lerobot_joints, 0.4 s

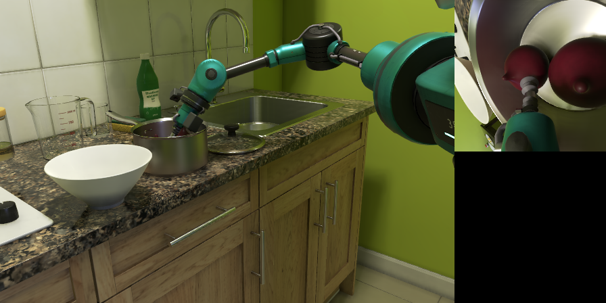R joints -25 109 34 83 -60 39 41, 536 -383 58, 58 21 -79, -54 -63 -56, 0. Torso joints 406. Camera 445 479 323, -5 -95 -32, -100 6 -3
{"j1.pos": -24.6, "j2.pos": 109.2, "j3.pos": 33.6, "j4.pos": 83.3, "j5.pos": -60.0, "j6.pos": 38.7, "j7.pos": 41.4, "grip.pos": 0, "t1.pos": 405.6}

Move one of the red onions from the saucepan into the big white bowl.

{"j1.pos": -20.3, "j2.pos": 109.3, "j3.pos": 34.0, "j4.pos": 83.2, "j5.pos": -61.2, "j6.pos": 43.1, "j7.pos": 43.5, "grip.pos": 0, "t1.pos": 405.1}
